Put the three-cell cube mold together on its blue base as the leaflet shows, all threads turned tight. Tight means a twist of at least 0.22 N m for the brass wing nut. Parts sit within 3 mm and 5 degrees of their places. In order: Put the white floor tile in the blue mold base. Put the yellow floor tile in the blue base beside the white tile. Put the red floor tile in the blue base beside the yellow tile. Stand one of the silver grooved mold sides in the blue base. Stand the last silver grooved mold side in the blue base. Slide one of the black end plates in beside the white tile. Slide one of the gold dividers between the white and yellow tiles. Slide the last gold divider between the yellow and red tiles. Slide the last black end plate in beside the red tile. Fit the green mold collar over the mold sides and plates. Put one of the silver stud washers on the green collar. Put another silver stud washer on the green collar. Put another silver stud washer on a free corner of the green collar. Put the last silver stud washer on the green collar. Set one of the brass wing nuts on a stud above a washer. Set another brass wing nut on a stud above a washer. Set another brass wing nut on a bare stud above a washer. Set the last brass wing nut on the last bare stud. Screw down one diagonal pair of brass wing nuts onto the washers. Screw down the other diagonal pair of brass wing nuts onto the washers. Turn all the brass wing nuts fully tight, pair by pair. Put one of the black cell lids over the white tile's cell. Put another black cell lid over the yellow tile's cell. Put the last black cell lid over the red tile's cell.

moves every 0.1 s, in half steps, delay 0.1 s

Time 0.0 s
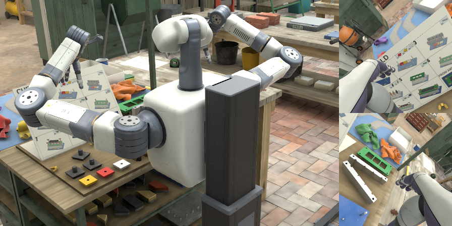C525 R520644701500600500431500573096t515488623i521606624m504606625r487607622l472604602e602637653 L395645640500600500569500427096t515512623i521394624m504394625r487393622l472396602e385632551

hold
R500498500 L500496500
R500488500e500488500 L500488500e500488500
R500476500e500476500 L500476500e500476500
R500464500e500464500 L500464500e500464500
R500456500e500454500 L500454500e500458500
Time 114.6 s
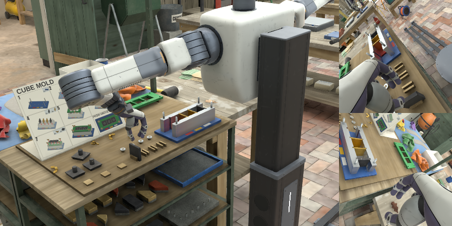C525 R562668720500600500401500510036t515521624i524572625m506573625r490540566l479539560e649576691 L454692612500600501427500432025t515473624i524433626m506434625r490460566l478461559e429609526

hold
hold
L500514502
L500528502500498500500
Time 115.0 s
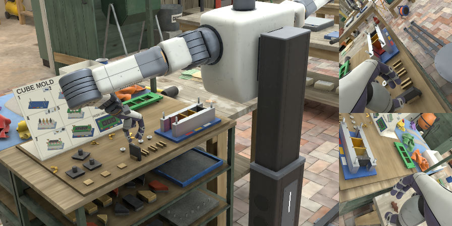C525 R563668720500600500401500510036t515522624i524572625m506573625r490540566l479539560e649576691 L453692611500600500427500432025t515473624i524433626m506434625r490460566l478461559e429608523

L500540500498496500500e496512514
L498544500e494508515
L500540500e496512516
L500534500
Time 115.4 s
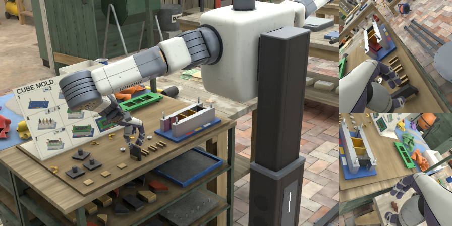C525 R563668720500600500401500510036t515521624i524572625m506573625r490540566l479539560e649575692 L453700611500600499428500431025t515473624i524433626m506434625r490460566l478461559e429611526

L500520500
hold
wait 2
Lt500495500i500506500m500505500
hold
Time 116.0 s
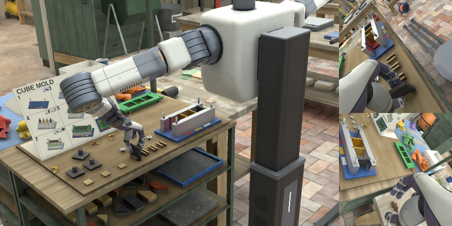C525 R563668720500600500401500510036t515522624i524572625m506573625r490540566l479539560e649575692 L453703611500600499428500431025t515473624i524433626m506434625r490460566l478461559e428613528

Li500506500m500505500
Lt500496500i500506500m500505500
Lt500496500i500506500m500505500
Lt500496500i500507500m500505500
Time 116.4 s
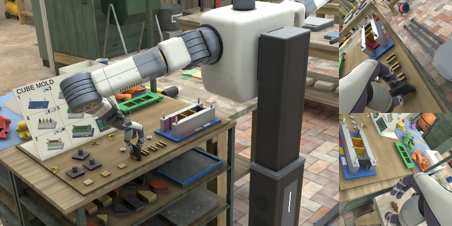C525 R562668720500600500401500510036t515522624i524572625m506573625r490540566l479539560e649576692 L453703611500600499428499431013t515468624i524441626m506440626r490460566l478461559e428613528

Lt500496500i500507499m500506499
Lt500499500i499503499m500501499
Lt501494498i499504498m500502498r500500499
Lt501489496i498505498m500503498r500500497l501500497
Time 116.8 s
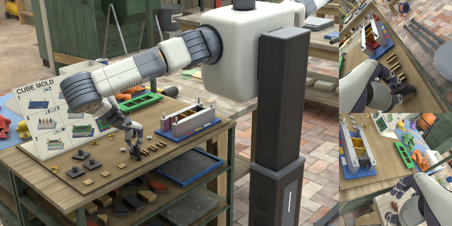C525 R563668721500600500401500510036t515521624i524572625m506573625r490540566l479539560e649575692 L453703611500600499428500430007t515467625i525445626m506444626r490460566l478461559e428613528

L500488500t501489496
L500464500t501489497i498507498m500505499r500500497
L512438515t501490497m500505498r500500497l501499498
L534420542r500500497l501499498
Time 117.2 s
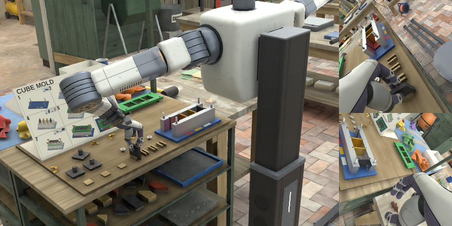C525 R562668720500600500401500510036t515521624i524572625m506573625r490540566l479539560e649576692 L453701611500600499428499431006t515465624i524444626m506444625r490460563l479461557e429611527

L556420573r500500497l500500498
L572436596r500500497l500500498e475510582
L581452606e472512606
L585458608r500499498l500499498
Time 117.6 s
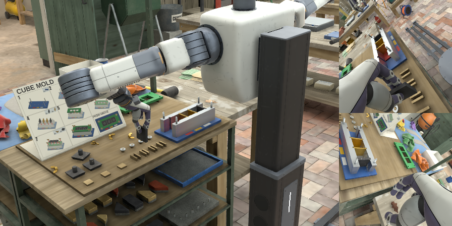C525 R563668720500600500401500510036t515522624i524572625m506573625r490540566l479539560e649575692 L462687623500600499428499431006t515465624i524445626m507444625r491460559l479460554e426611534

L585456608
L585456606502500500500
L581466602r499499499l500499499
L578482597e516512625
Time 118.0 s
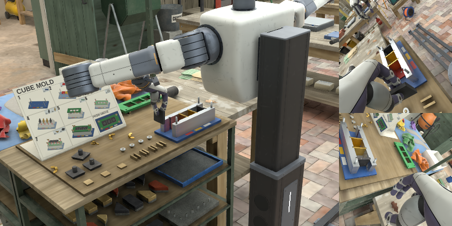C525 R562668720500600500401500510036t515522624i524572625m506573625r490540566l479539560e649575692 L479678644500600499428499431006t515465624i524445626m507444625r491459557l479459552e423614559

L556508573
L530534540r500498499
L507542509
L498526496
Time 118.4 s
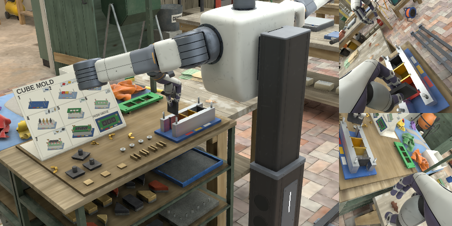C525 R563668721500600500401500510036t515521624i524572625m506573625r490540566l479539560e649575692 L491679660499600499428499431006t515465624i524445626m507444625r490458556l478458551e426617578

hold
hold
hold
hold
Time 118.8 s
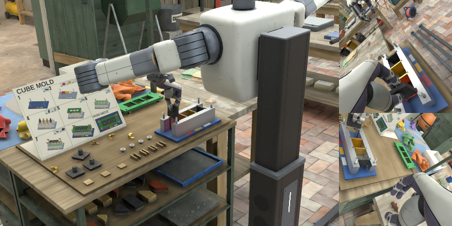C525 R562668720500600500401500510036t515522624i524572625m506573625r490540566l479539560e649575692 L491683659500600500428500431006t515465624i524445626m507444625r490457556l478458551e427619578

L500498502505494494500
L498500502507490491500
L500504500507492491500
L500508500
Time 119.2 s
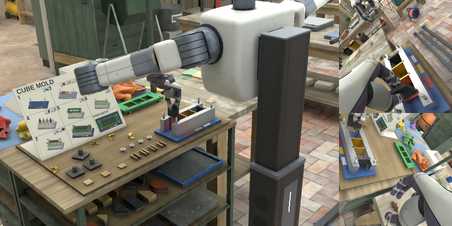C525 R563668721500600500401500510036t515522624i524572625m506573625r490540566l479539560e649575692 L491683660503600502430503428006t515465624i524445626m507444625r490457556l478458551e426620576

L500510502
L500512502
L502512500
L500510498
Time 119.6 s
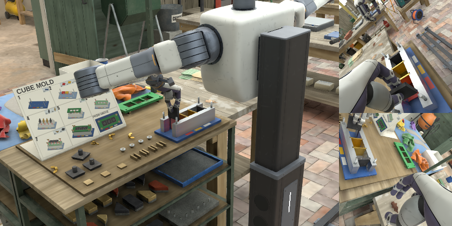C525 R562668721500600500401500510036t515522624i524572625m506573625r490540566l479539560e649575692 L491685660505600504431506428006t515465624i524445626m507444625r490457556l478458551e427622575

L500510498
L500510500
L500510502
L500510502
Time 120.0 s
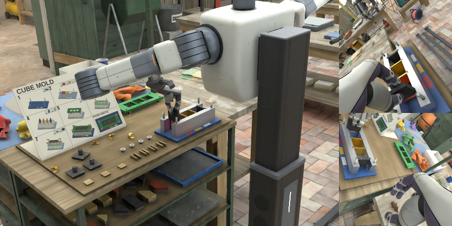C525 R562668720500600500401500510036t515522624i524572625m506573625r490540566l479539560e649575692 L491687660505600504431506428006t515465624i524445626m507444625r490457556l478458551e427623575

L500512500
L500512498
L500510498
L500510500
